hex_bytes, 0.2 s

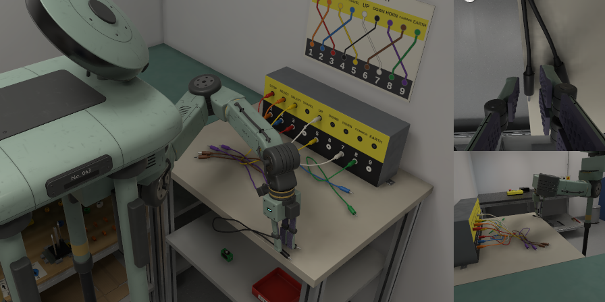R 175 959 958, 10 99 -14, 79 1 62, 21. Base. Camera 997, 2 58 82, 100 -3 0

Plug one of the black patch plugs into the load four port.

81C802886800800800D3C800800800
